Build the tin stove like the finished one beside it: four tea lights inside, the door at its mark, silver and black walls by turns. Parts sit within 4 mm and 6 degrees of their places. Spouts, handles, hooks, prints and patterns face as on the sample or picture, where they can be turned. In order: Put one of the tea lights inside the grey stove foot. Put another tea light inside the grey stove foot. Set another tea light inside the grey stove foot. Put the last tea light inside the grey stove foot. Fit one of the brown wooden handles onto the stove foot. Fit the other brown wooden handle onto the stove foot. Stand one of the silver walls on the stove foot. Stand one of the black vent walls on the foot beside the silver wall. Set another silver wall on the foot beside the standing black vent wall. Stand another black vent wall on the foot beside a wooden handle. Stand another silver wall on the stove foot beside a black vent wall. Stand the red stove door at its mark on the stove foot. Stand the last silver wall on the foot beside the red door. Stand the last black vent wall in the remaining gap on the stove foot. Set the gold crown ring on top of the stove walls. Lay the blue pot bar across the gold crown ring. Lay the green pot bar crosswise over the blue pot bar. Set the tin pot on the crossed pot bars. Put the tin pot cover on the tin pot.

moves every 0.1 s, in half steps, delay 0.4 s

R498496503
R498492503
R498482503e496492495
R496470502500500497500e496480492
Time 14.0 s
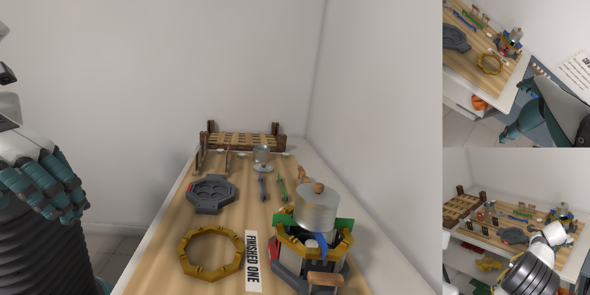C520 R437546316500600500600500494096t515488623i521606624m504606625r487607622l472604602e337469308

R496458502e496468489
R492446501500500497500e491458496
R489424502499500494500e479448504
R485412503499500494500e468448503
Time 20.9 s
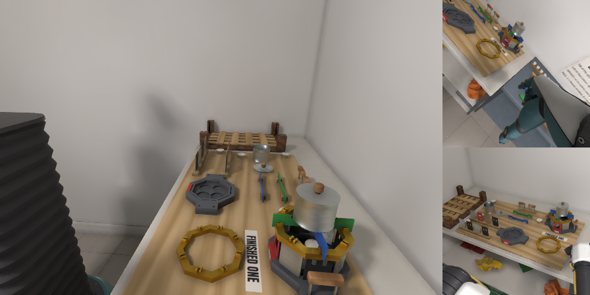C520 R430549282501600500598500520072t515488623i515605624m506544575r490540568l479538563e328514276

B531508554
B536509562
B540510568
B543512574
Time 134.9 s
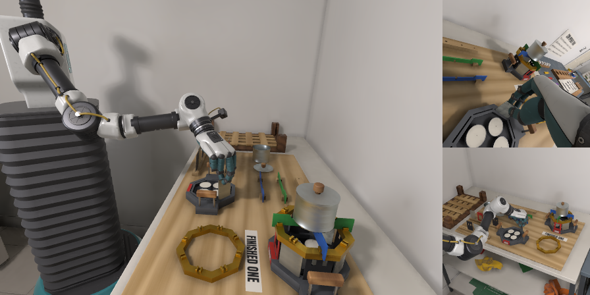C520 R503574388508599491566488426005t515535624i525556626m506554626r490543556l478541551e402539408

Rt500501500r500500502l501500502
hold
Rr500500502l500500502
Rr500500502l500500502
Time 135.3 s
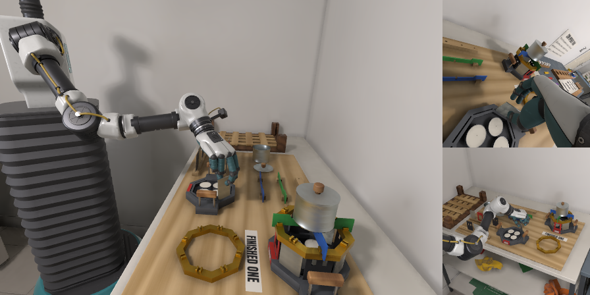C520 R503574388508599491566488426023t515528624i524566625m506566625r490540561l478539556e402539408

Rr500500502
R497486500r500500502
R497468500
R497458510500496500500
R499462527500488500500
R500476550500478500500
R501490571500470500500
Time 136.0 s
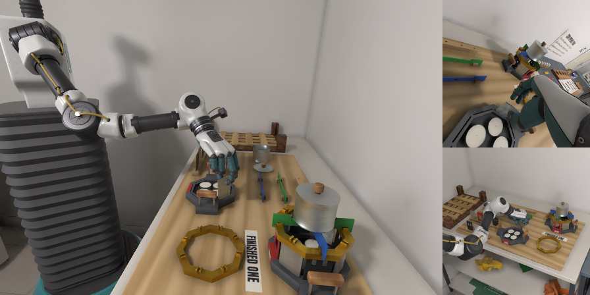C520 R503573388508599491566488426022t515528624i524566625m506566625r490540565l478539559e402539408

R501498584500464500500
R502500590502460501500
R501500588500460503500
R499500590500460503500
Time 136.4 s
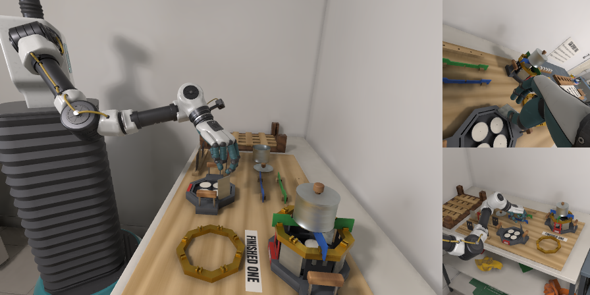C520 R504567396509599492575488435022t515528624i524566625m506566625r490540566l478539559e401539407

R502500590502462501500
R502500590502462501500
R501500588502462501500
R500498586500462500500
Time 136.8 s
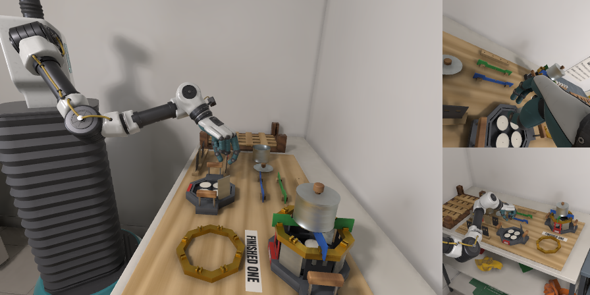C520 R504568412510599494588489454022t515528624i524566625m506566625r490540566l478539559e400542411

R500504570502468501500
R499516547502478501500
R499526524
R497536510501496498500
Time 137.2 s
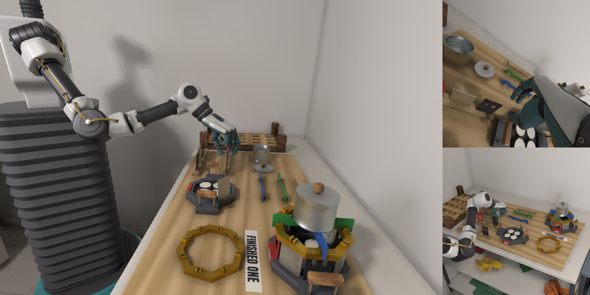C520 R505568429510599497597490478022t515528624i524566625m506566625r490540566l478539559e401545418

R498530503
hold
hold
R497496500
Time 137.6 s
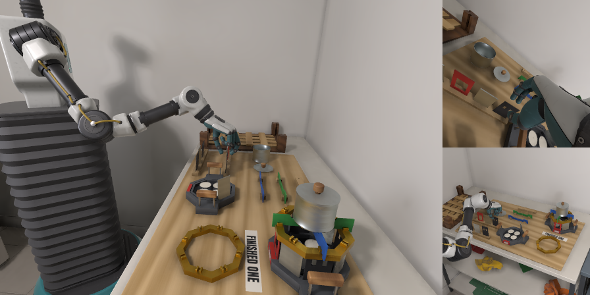C520 R506572437509600499599491491022t515528624i524566625m506566625r490540566l478539559e401547424

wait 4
R498496499
hold
R497496500
hold
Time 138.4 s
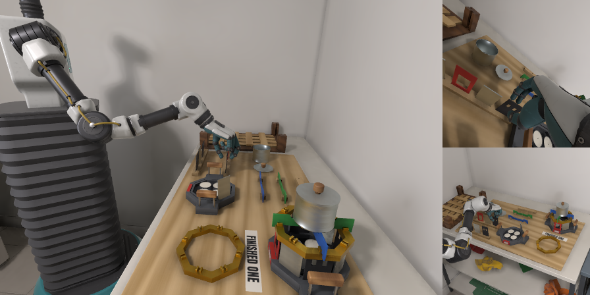C520 R506576438510600499599490491022t515528624i524566625m506566625r490540566l478539559e400548424

hold
Rt500504500i500496500m500495500
R496496499
Rt500504500i500496500m500494500
Rt500504500i500496500m500494500
Ri500496500m500494500
Rt500504500i500496500m500494499
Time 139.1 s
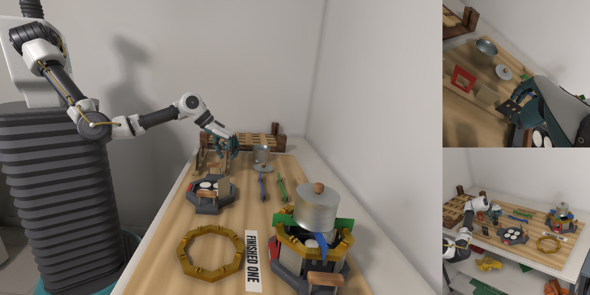C520 R506576437510600499599490491018t515530624i524564625m506563626r490540566l478539559e399548424

Rt500504500i500495500m500494499
Rt500504500i500495500m500495500
Rt500504500i500495500
Rt500501500i499498500m500499500
